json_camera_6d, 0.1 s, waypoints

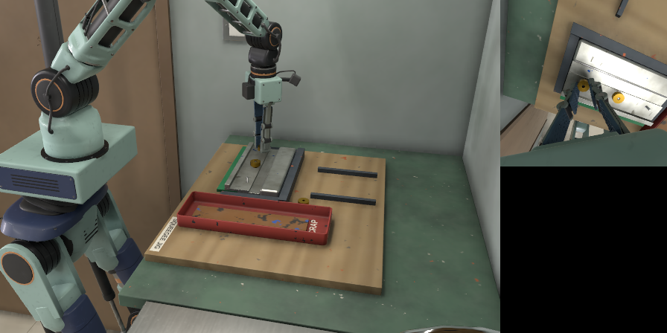R 32 -63 1406, 0 89 45, 40 42 -82, 23. Base. Camera 644, 0 -90 -44
{"arm": {"position": [0.032, -0.063, 1.406], "rotation": [0.918, -0.177, 0.355, 0.397, 0.417, -0.818], "gripper": 0.023}, "base": [0.000, 0.000, 0.000]}

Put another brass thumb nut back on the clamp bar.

{"arm": {"position": [0.032, -0.062, 1.407], "rotation": [0.995, 0.050, -0.086, -0.100, 0.448, -0.888], "gripper": 0.015}, "base": [-0.001, 0.000, 0.000]}
